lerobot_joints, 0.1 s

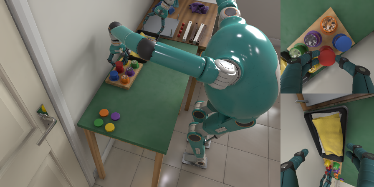R joints 109 98 -85 118 97 -49 -131, 533 -271 137, 40 32 -86, -92 14 -38, 100, tips 0 -59 146, 12 58 147, -12 57 147. L joints 128 39 -107 62 -61 75 88, 624 89 94, -1 0 -100, 71 70 -1, 38, tips 0 28 145, 12 -26 146, -12 -28 146. Torso joints 390. Base. Camera 181 1010 1009, 21 -62 -76, -94 -33 1
{"right_j1.pos": 109.4, "right_j2.pos": 97.9, "right_j3.pos": -84.9, "right_j4.pos": 117.7, "right_j5.pos": 97.2, "right_j6.pos": -48.8, "right_j7.pos": -131.1, "right_grip.pos": 79, "right_thumb_x.pos": 0.0, "right_thumb_y.pos": -59.0, "right_thumb_z.pos": 145.8, "right_index_x.pos": 11.5, "right_index_y.pos": 58.0, "right_index_z.pos": 146.9, "right_middle_x.pos": -11.5, "right_middle_y.pos": 57.4, "right_middle_z.pos": 146.8, "left_j1.pos": 128.3, "left_j2.pos": 39.1, "left_j3.pos": -107.2, "left_j4.pos": 62.2, "left_j5.pos": -61.4, "left_j6.pos": 75.2, "left_j7.pos": 87.7, "left_grip.pos": 30, "left_thumb_x.pos": 0.0, "left_thumb_y.pos": 28.4, "left_thumb_z.pos": 144.6, "left_index_x.pos": 11.5, "left_index_y.pos": -26.2, "left_index_z.pos": 146.2, "left_middle_x.pos": -11.5, "left_middle_y.pos": -27.7, "left_middle_z.pos": 146.1, "t1.pos": 389.7, "forward.pos": 0.0, "left.pos": 0.0, "turn_left.pos": 0.0}

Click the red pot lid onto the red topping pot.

{"right_j1.pos": 109.4, "right_j2.pos": 98.0, "right_j3.pos": -84.9, "right_j4.pos": 117.8, "right_j5.pos": 97.2, "right_j6.pos": -48.8, "right_j7.pos": -131.1, "right_grip.pos": 79, "right_thumb_x.pos": 0.0, "right_thumb_y.pos": -58.8, "right_thumb_z.pos": 145.7, "right_index_x.pos": 11.5, "right_index_y.pos": 57.5, "right_index_z.pos": 146.7, "right_middle_x.pos": -11.5, "right_middle_y.pos": 57.8, "right_middle_z.pos": 146.8, "left_j1.pos": 127.0, "left_j2.pos": 36.6, "left_j3.pos": -107.0, "left_j4.pos": 59.3, "left_j5.pos": -61.6, "left_j6.pos": 74.7, "left_j7.pos": 87.4, "left_grip.pos": 19, "left_thumb_x.pos": 0.0, "left_thumb_y.pos": -4.3, "left_thumb_z.pos": 130.7, "left_index_x.pos": 11.5, "left_index_y.pos": 0.5, "left_index_z.pos": 136.2, "left_middle_x.pos": -11.5, "left_middle_y.pos": -0.8, "left_middle_z.pos": 137.0, "t1.pos": 389.7, "forward.pos": 0.1, "left.pos": 0.0, "turn_left.pos": 0.0}
